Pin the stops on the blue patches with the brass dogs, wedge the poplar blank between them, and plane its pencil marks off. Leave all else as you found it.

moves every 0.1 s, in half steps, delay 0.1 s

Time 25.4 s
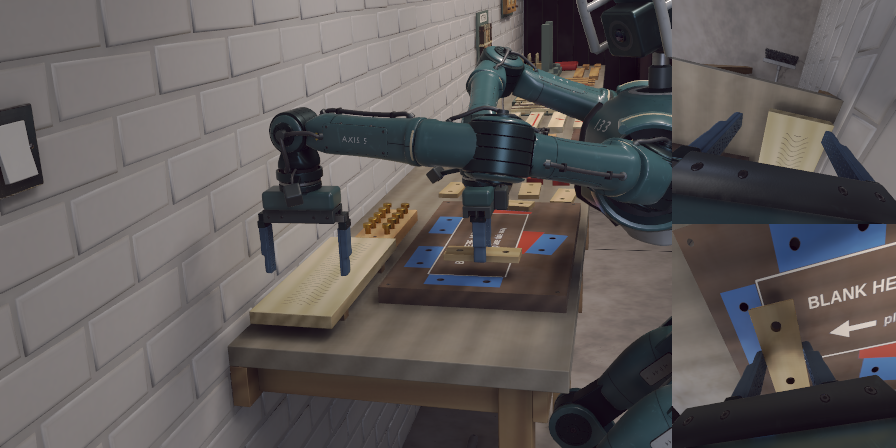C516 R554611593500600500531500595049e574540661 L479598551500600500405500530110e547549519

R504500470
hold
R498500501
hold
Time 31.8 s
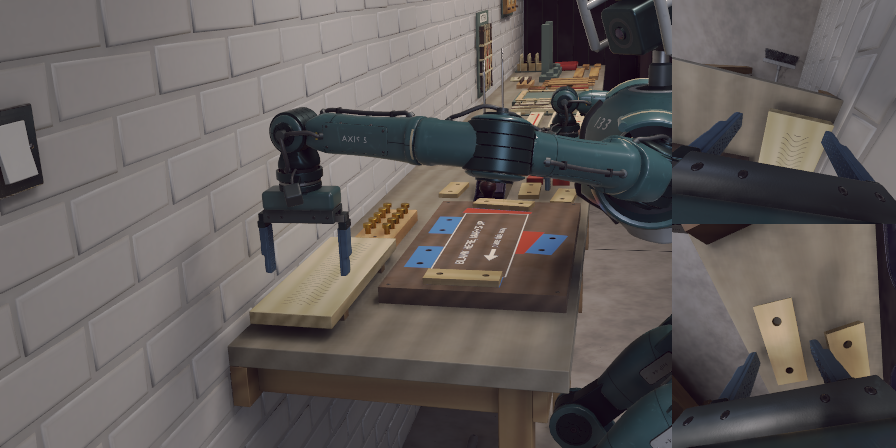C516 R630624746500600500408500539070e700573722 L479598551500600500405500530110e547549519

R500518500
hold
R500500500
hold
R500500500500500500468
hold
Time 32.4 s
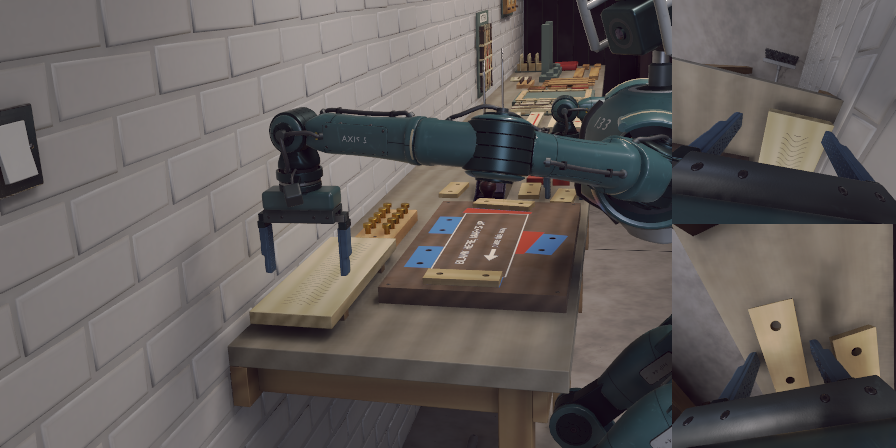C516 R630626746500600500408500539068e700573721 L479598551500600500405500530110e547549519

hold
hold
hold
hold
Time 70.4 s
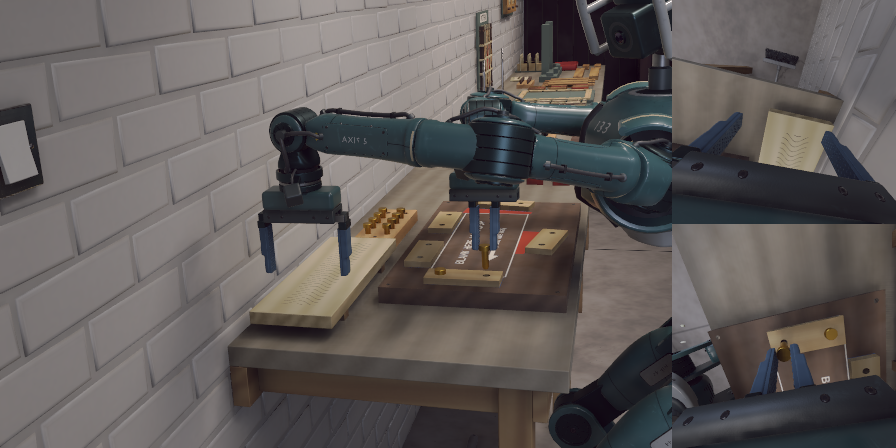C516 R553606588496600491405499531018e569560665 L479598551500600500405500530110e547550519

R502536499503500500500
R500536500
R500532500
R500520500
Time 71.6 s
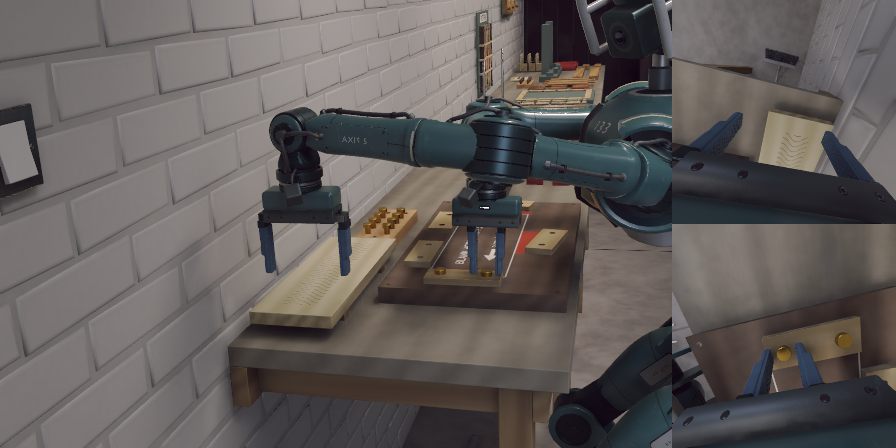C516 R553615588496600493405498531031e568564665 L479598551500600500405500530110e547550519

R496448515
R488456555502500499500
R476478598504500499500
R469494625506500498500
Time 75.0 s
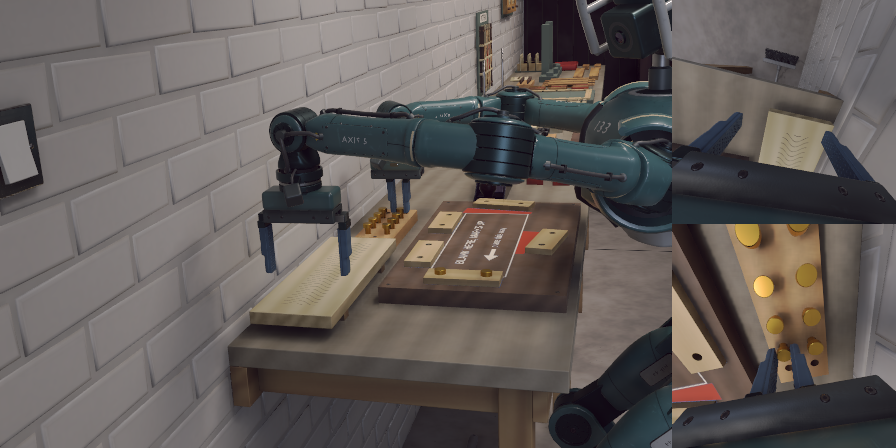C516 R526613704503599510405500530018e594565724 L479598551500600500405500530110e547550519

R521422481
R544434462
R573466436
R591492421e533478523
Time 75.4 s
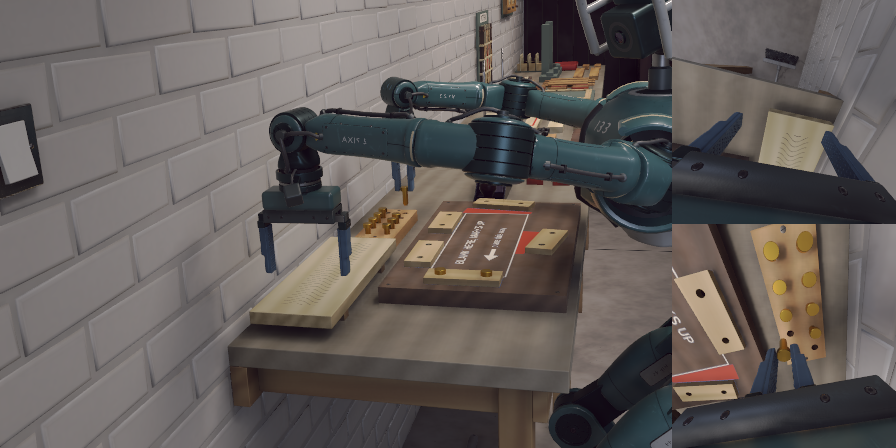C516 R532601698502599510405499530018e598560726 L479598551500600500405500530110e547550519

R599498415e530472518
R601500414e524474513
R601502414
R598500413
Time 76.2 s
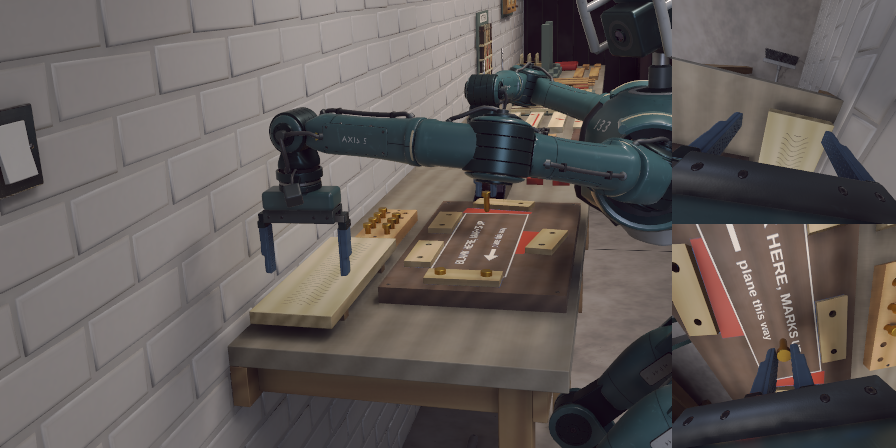C516 R576601661502599511405498530018e599553725 L479598551500600500405500530110e547549519

R598500413e457466452
R587506426498502497500e457470447
R566518444e463484455
R541522464e472496468
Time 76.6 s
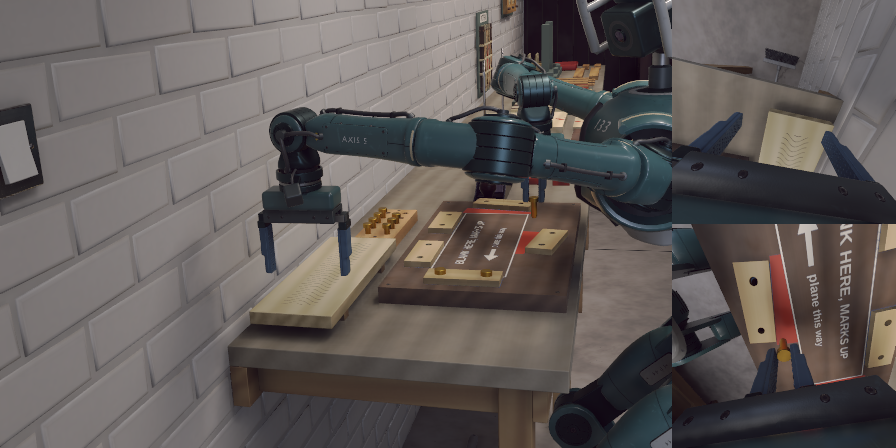C516 R592602647502599511405499531018e590547715 L479598551500600500405500530110e547549519

R517514483e487500485
hold
hold
hold
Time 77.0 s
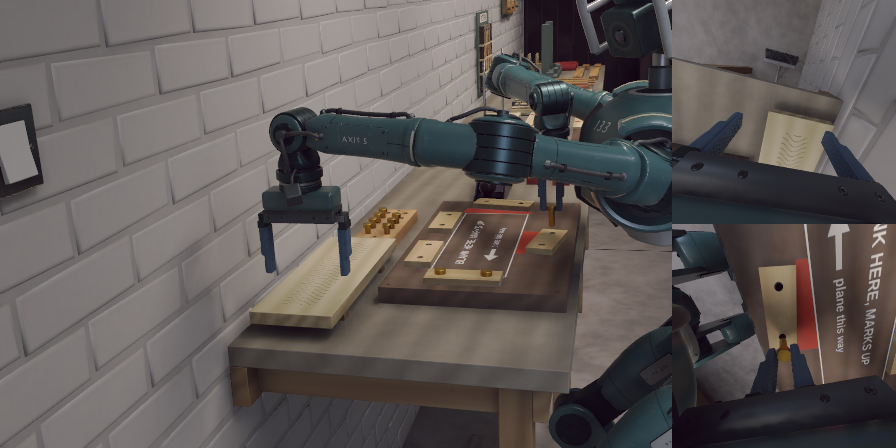C516 R595604644503599510405500531018e589547713 L479598551500600500405500530110e547549519

hold
R502512499501498502500
R504526499503498505500
R504536499
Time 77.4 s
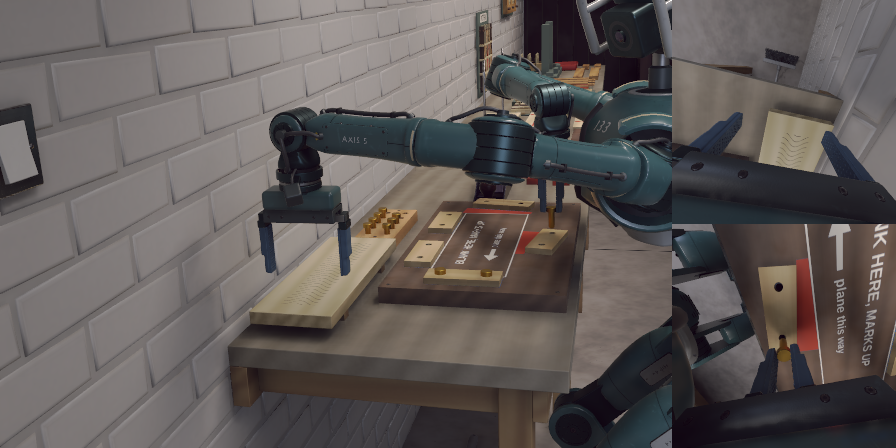C516 R595607644502599511405498530018e588547712 L479598551500600500405500530110e547549519

R502536499
R500534500
R500532500
R500522497
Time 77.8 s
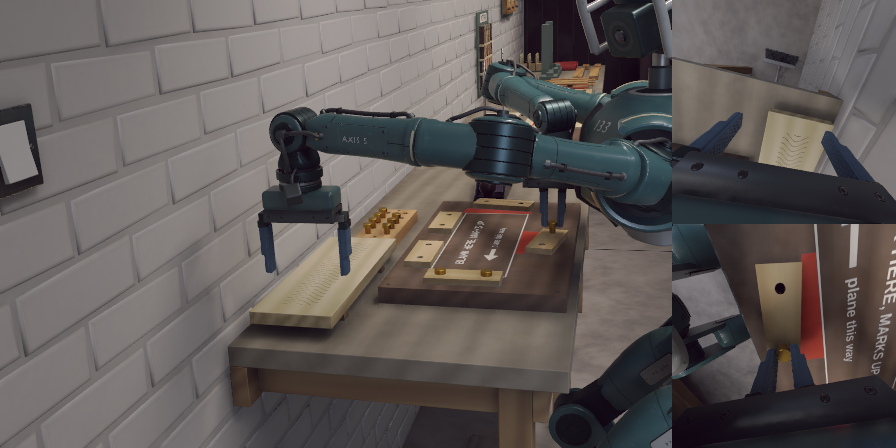C516 R596614644501599512405497530019e586551711 L479598551500600500405500530110e547549519

hold
R500506497
hold
R499506498497500500513
hold
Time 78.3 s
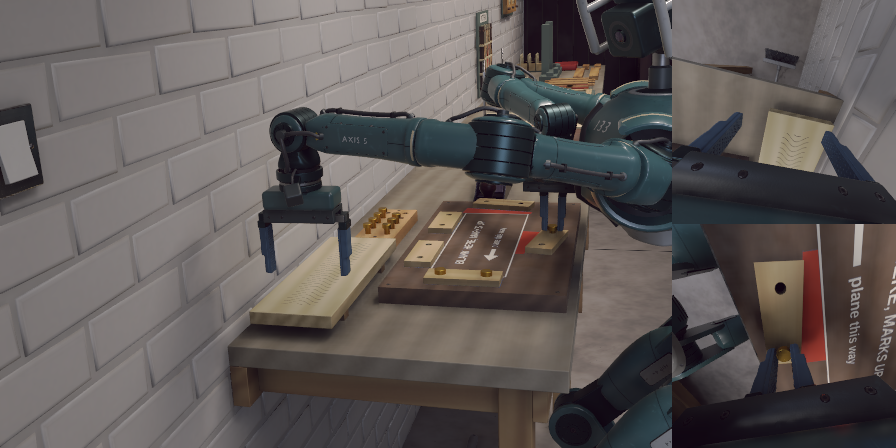C516 R596614644501599512405497530018e585552711 L479598551500600500405500530110e547550519

hold
hold
R500494500
R498470501
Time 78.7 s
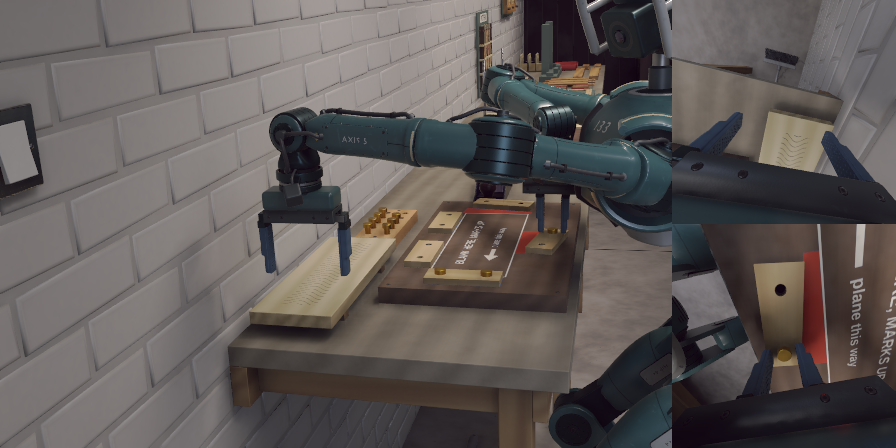C516 R596615643501599511405498530031e586552711 L479598551500600500405500530110e547550519

R489450508
R457456533
R422478560497500500500
R403494578496500501500
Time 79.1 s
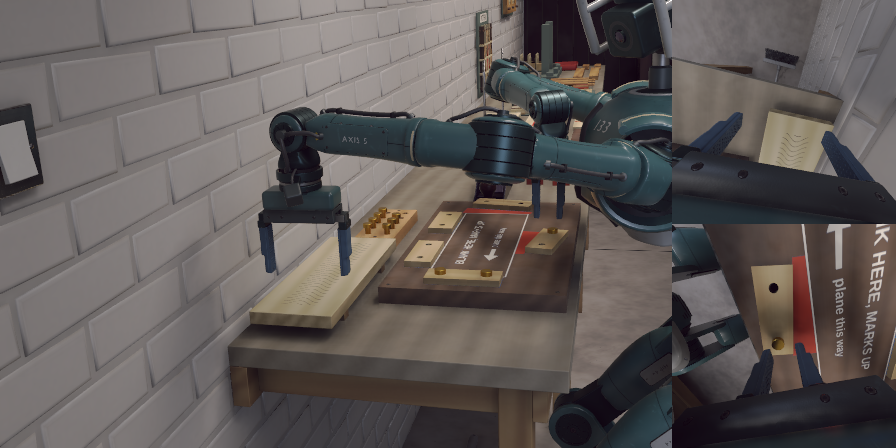C516 R590607648501599511405498530031e593551719 L479598551500600501405500530110e547549519

R400502580496500501500e554526555
R401502578497500502500
R401502578
R400502580498500501500
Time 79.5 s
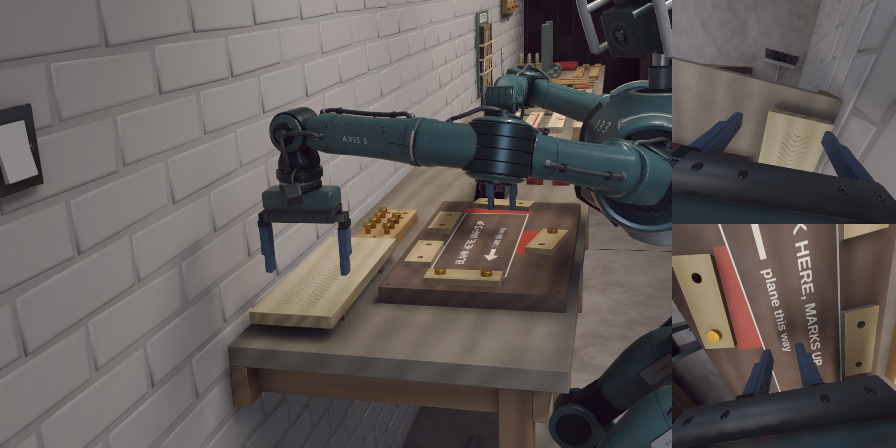C516 R567607666501600507405499531031e602556728 L479598551500600500405500530110e547549519

R397504580497500502500
R399504579497500502500
R399502579497500502500
R399502579497500502500e482502488
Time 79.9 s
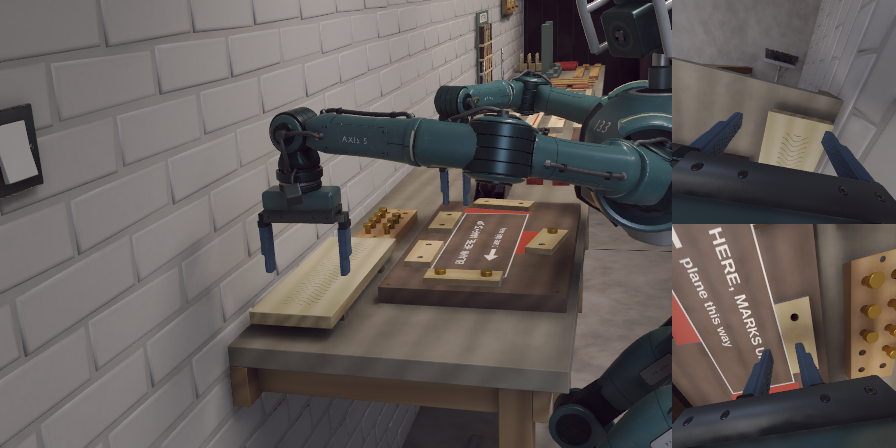C516 R549607681501600504405500531031e602560729 L479598551500600500405500530110e547549519

R398502577e475500481
R396502578497500502500e463502472
R401506575
R413520567498498501500
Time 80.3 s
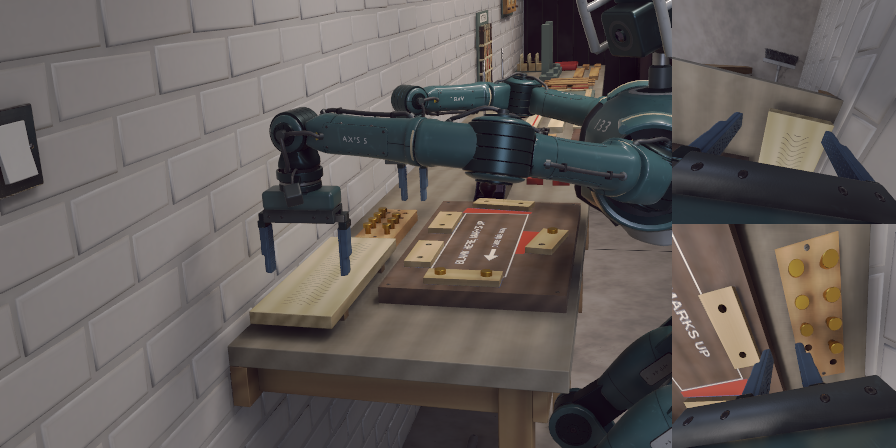C516 R528607698501600501405500531031e595561724 L479598551500600500405500530110e547549519

R429536552500498503500
R456542528
R483536507
R496522498501500502500
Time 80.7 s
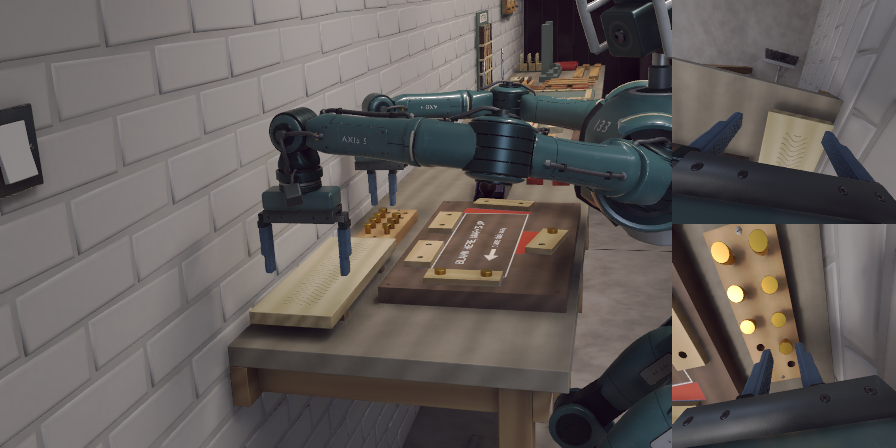C516 R516614707500600500405500530031e590564719 L479598551500600500405500530110e547549519

hold
hold
hold
R500500500500500500478
hold
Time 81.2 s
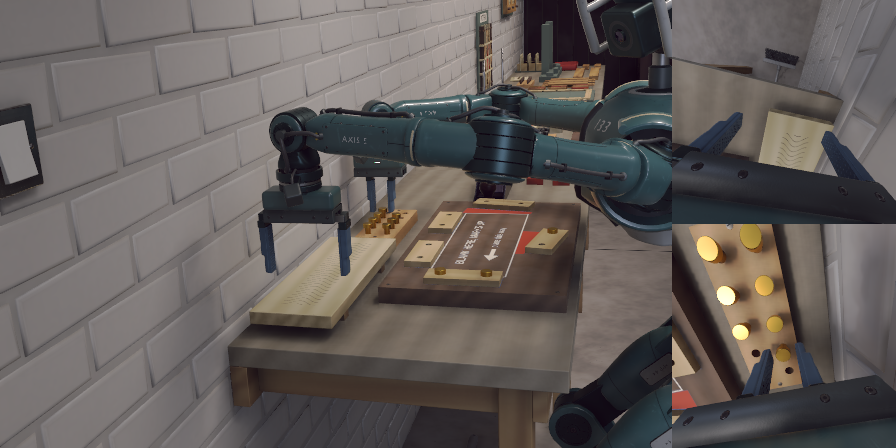C516 R516616707500600500405500530031e590565719 L479598551500600500405500530110e547549519

hold
hold
hold
hold
R499488498
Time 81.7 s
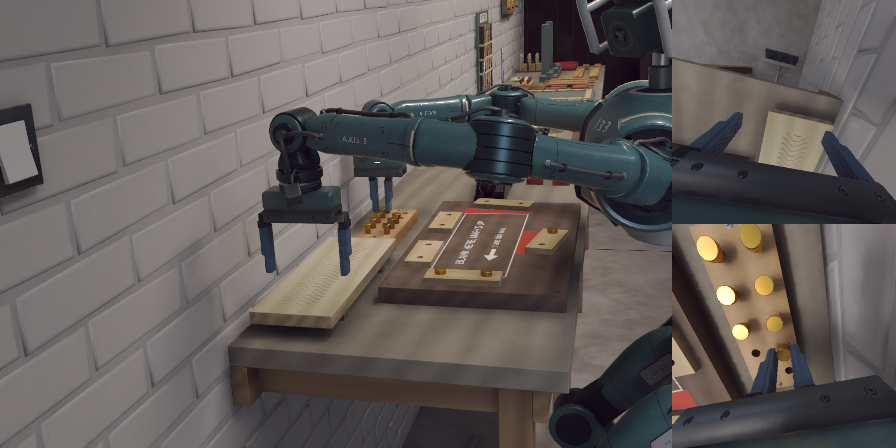C516 R516616707500600500405500530018e590565719 L479598551500600500405500530110e547549519

R499464498
R506440491
R520424476
R541436454
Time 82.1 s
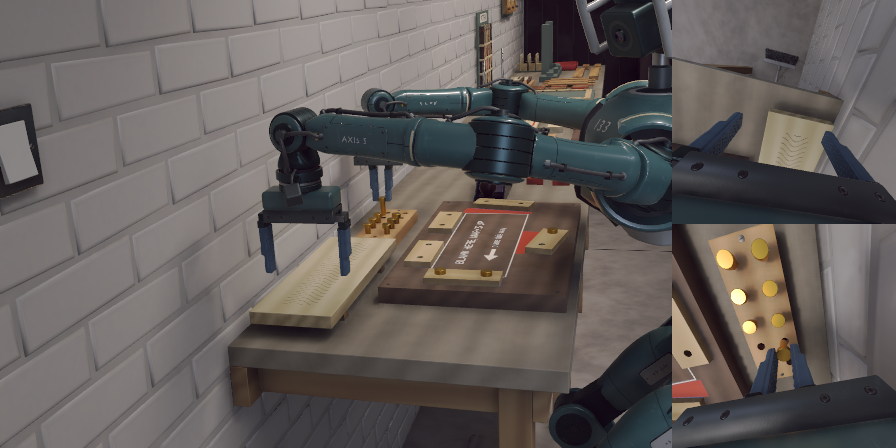C516 R518605705500600500405500530018e591560719 L479598551500600500405500530110e547549519

R565464425
R581492406
R586500400
R588500399e520490515
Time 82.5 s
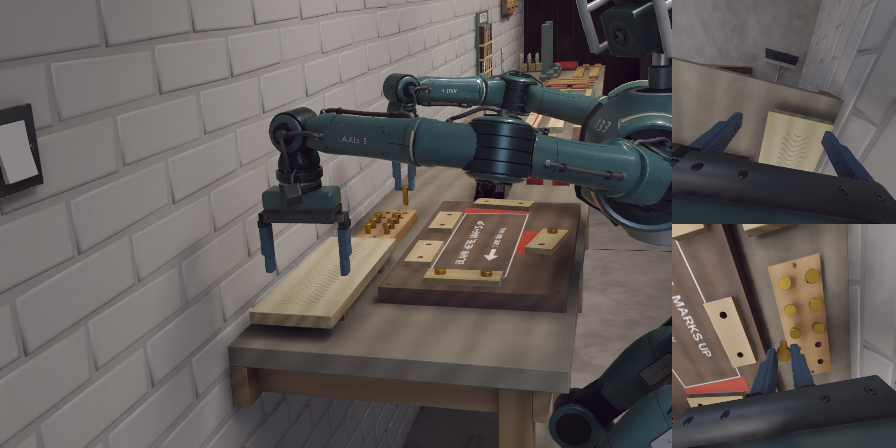C516 R533601687499600501405499530018e597558725 L479598551500600500405500530110e547549519

R588500399
R588500399
R588500399
R586500400
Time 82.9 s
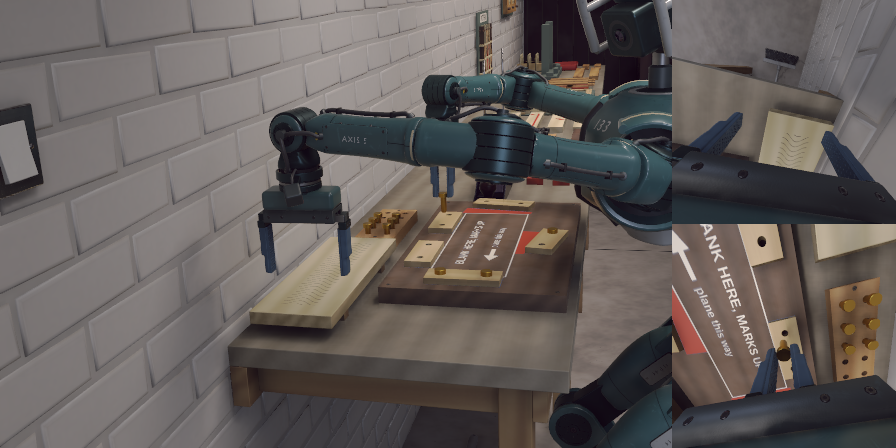C516 R551601667499600501405499530018e597556725 L479598551500600500405500530110e547549519

R585500398
R585500398e467478464
R588500399e462472453
R588500399497500500500e458470441
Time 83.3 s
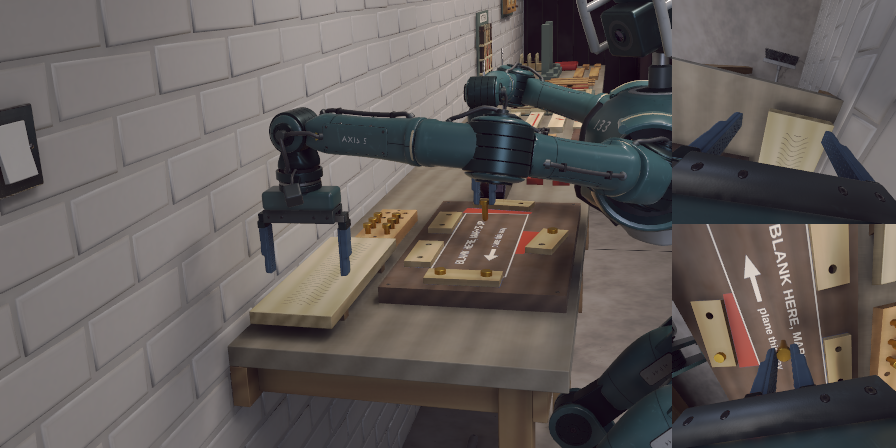C516 R569601646499600501405499530018e591551717 L479598551500600500405500530110e547549519

R588500399
R575506412
R559518431499500498500
R536520457
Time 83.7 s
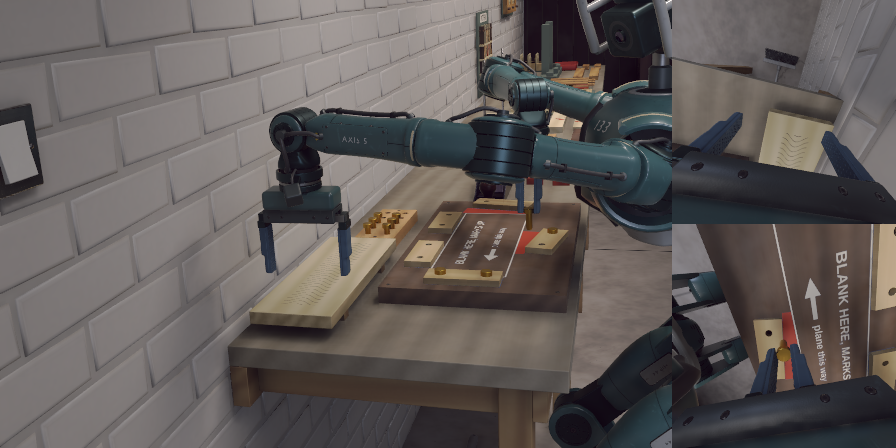C516 R584603628499600500405499530018e582546703 L479598551500600500405500530110e547549519

R516512481
hold
hold
hold
hold
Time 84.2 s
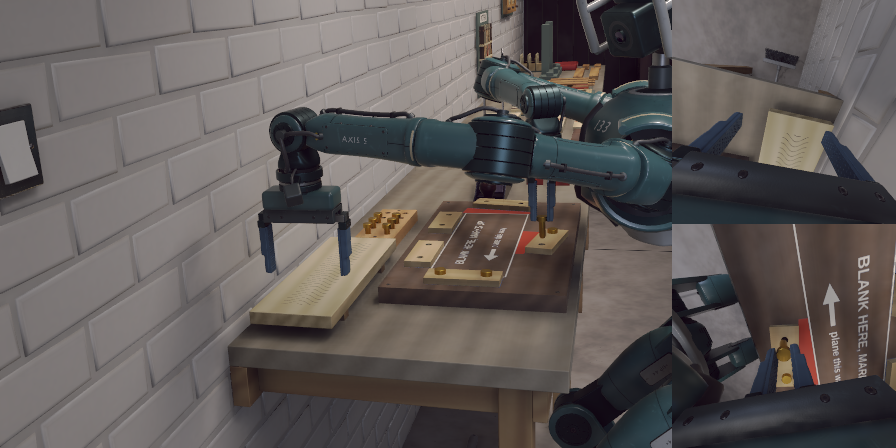C516 R586604626499600500405499530018e580547700 L479598551500600500405500530110e547549519

R500514503503500500500
R499528506506500501500
R500536503504500502500
R500536500
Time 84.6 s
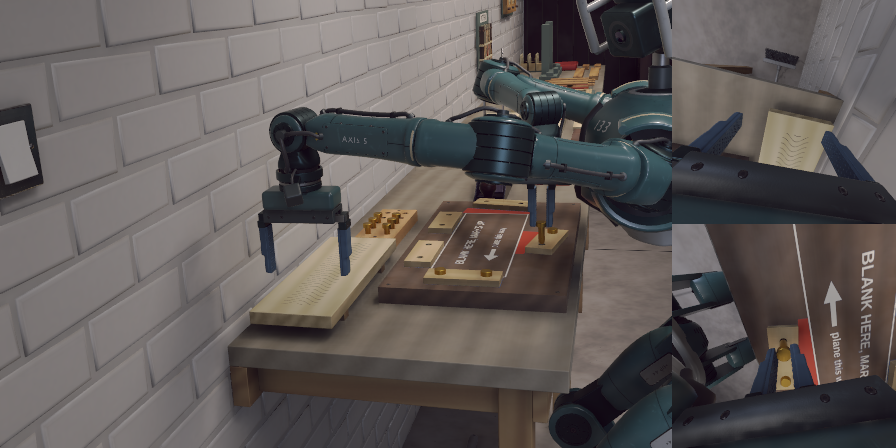C516 R586610626498600502405498531018e579548699 L479598551500600500405500530110e547549519

R502536499
R500532500
R500520500
hold
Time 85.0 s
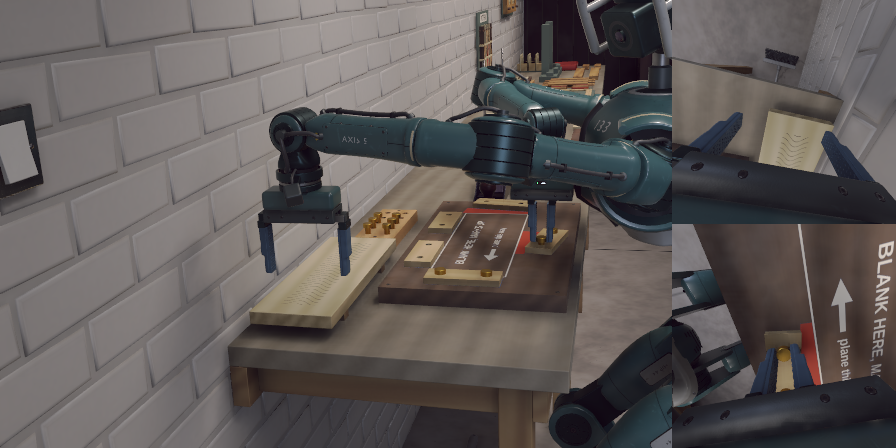C516 R586615626498600502405498531018e578552699 L479598551500600500405500530110e547549519

hold
hold
R500502500500500500513
hold
hold
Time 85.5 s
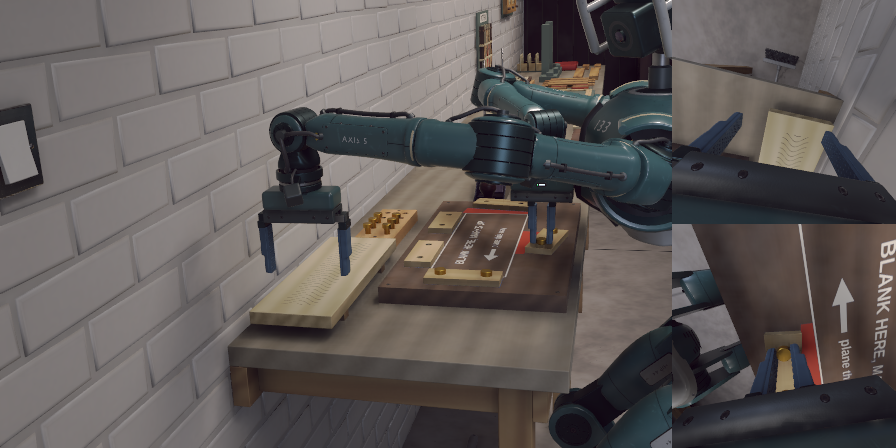C516 R586615626498600502405498531027e578552699 L479598551500600500405500530110e547549519

hold
R498484501
R495456503
R476448525
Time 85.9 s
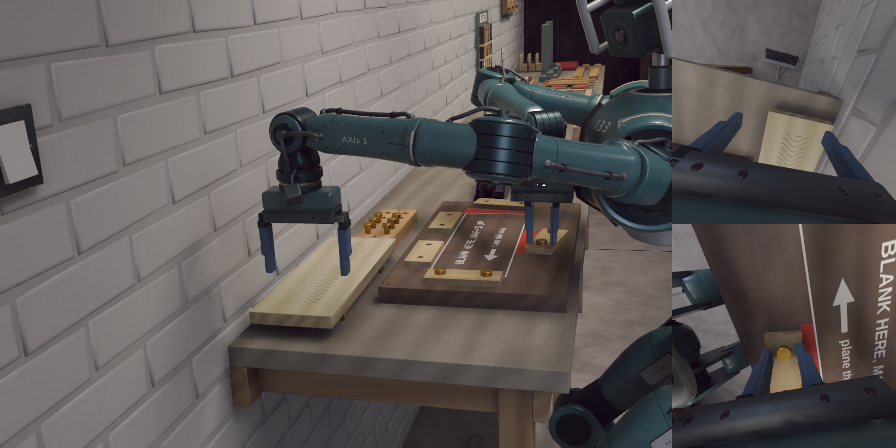C516 R586613627498600502405498530031e579550700 L479598551500600500405500530110e547549519

R444466559
R419488587
R409498596499500498500e551522579
R409502596e548520564
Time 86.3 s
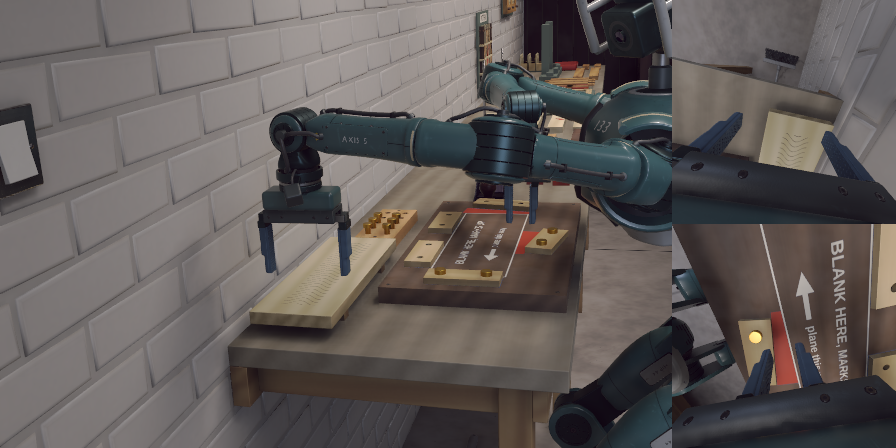C516 R571607642499600501405498531031e588552714 L479598551500600500405500530110e547549519

R409502596e541520552
R411502595e534516537
R409502596
R411502595500500500500
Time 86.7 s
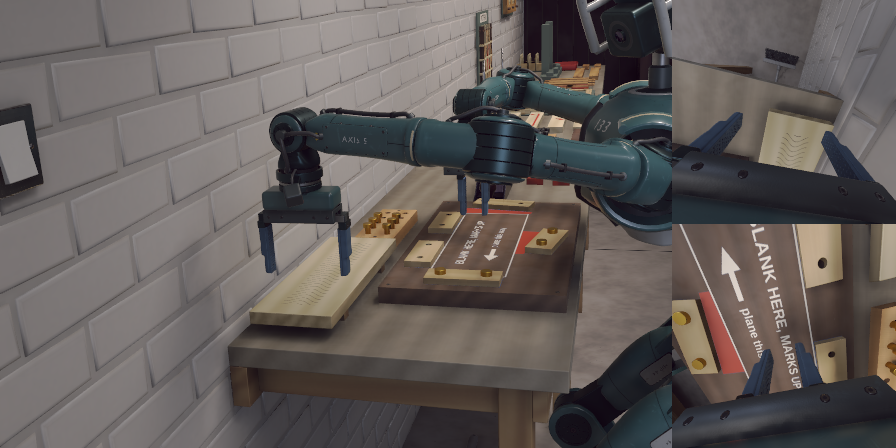C516 R555607660499600501405499531031e595556723 L479598551500600500405500530110e547550519

R411502595
R409502594
R409502594
R415512587
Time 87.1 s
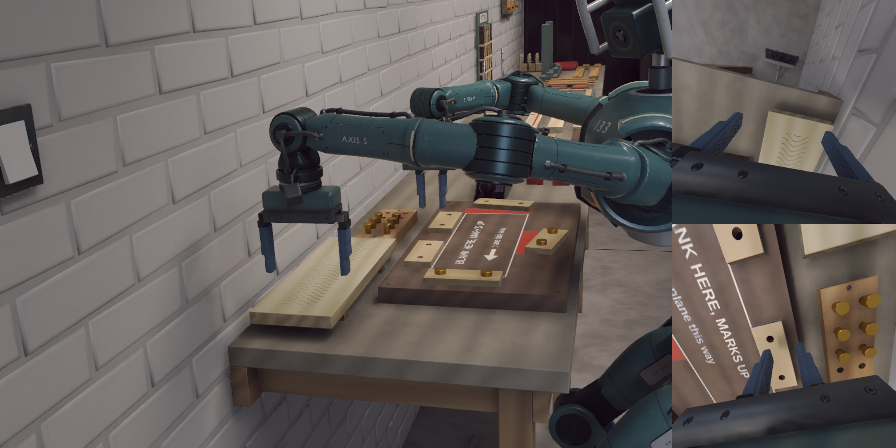C516 R536607680500600500405500531031e595559724 L479598551500600500405500530110e547550519

R425528578498500501500
R447538553
R475540523
R492532503
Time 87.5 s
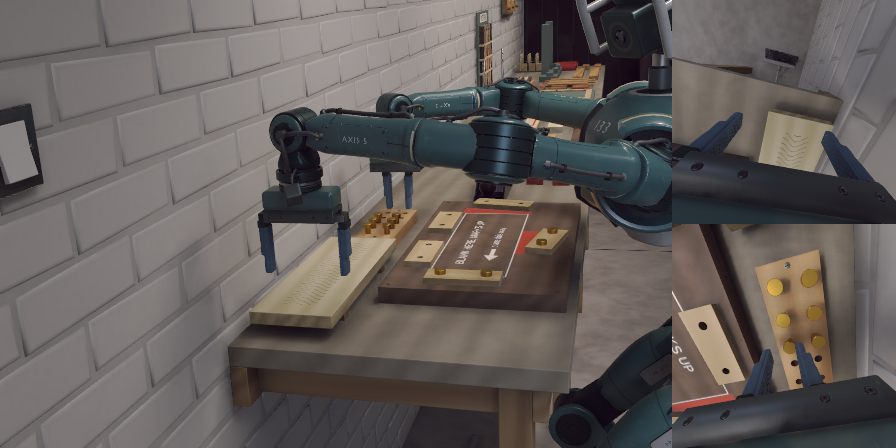C516 R523614694500600499405501531031e592563722 L479598551500600500405500530110e547550519

hold
hold
hold
R499500498
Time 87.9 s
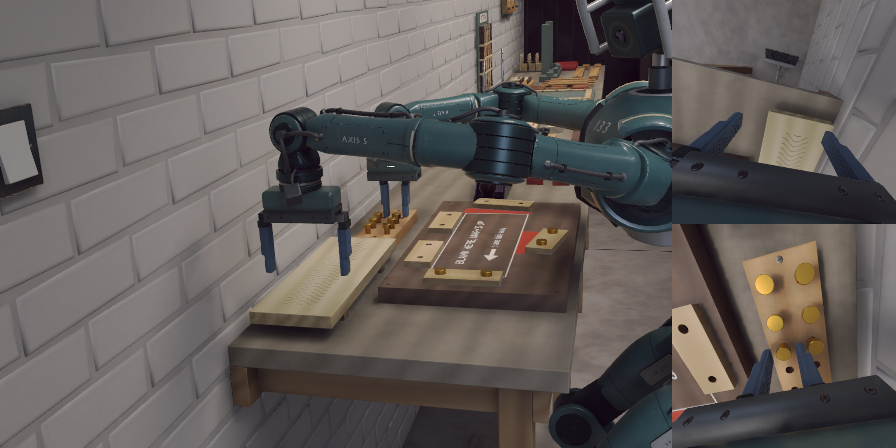C516 R523616694500600499405500531031e592564722 L479598551500600500405500530110e547550519

hold
R499500498500500500478
hold
hold
hold
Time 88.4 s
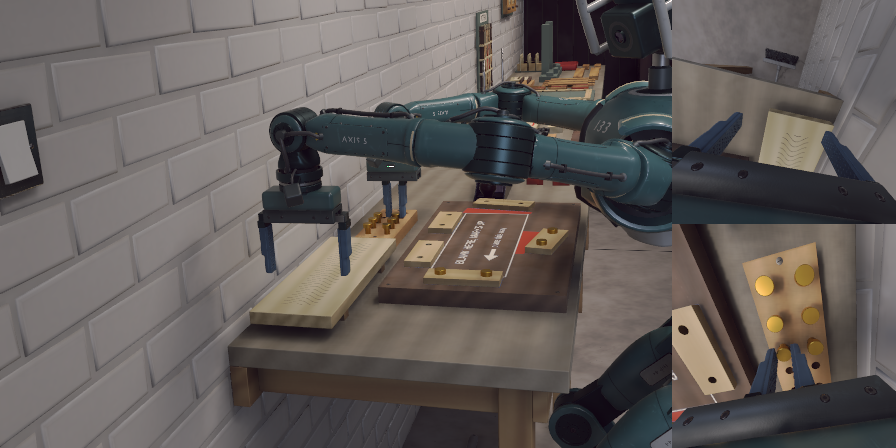C516 R523616694500600499405500531019e592564722 L479598551500600500405500530110e547550519

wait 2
R500486500
R500462500
R513438505
R534426513e528460519
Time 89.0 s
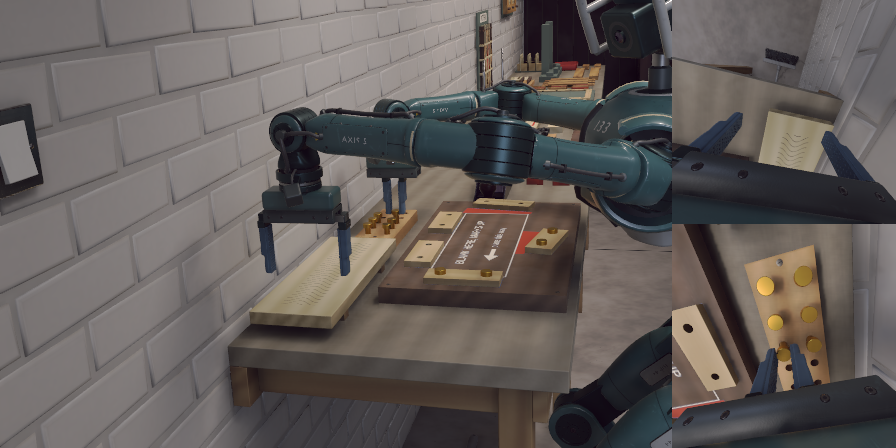C516 R523611694500600499405500531018e593561722 L479598551500600500405500530110e547550519

R567436526
R601466539
R622492548
R629500551
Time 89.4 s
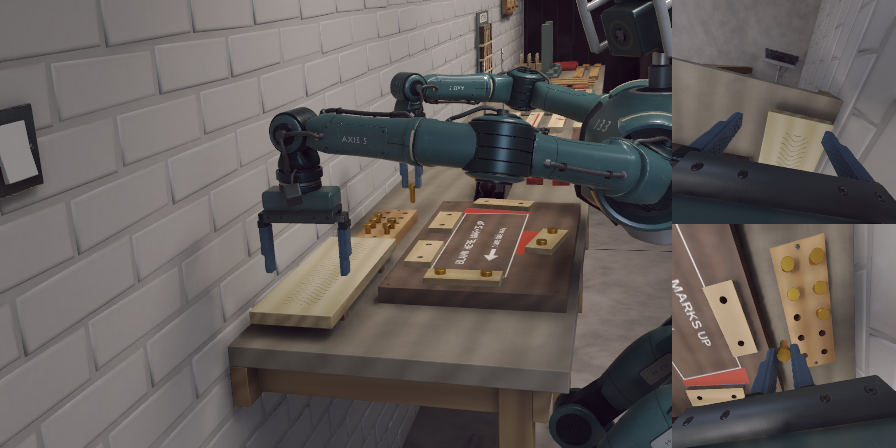C516 R539601700499600500405499531018e610557733 L479598551500600500405500530110e547549519

R630500548
R630500548
R614506544
R586518532
